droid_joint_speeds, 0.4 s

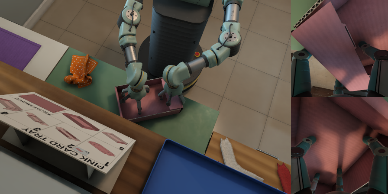R joints 91 3 -108 35 -104 96 -26, 660 -89 16, 0 0 -100, -88 -47 0, 130, tips 0 -73 146, 63 36 146, -64 36 146. L joints 93 10 -104 62 -116 105 -43, 588 86 27, -7 12 -99, 48 -87 -13, 100, tips 0 62 147, 47 -30 148, -48 -30 148. Torso joints 253. Base. Camera 1122 56 1191, -38 -8 -92, -28 96 3

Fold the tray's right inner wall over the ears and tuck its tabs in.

[0.00, 0.00, 0.00, 0.00, 0.00, 0.00, 0.00, 0.11, 0.000, 0.000, 0.000, 0.000, 0.000, 0.000, 0.000, 0.000, 0.000, -0.06, 0.21, 0.22, 0.28, 0.00, -0.27, 0.21, 0.16, 0.000, -0.003, 0.001, 0.007, 0.000, -0.002, 0.005, 0.005, 0.002, 0.000, 0.000, 0.000, 0.000]
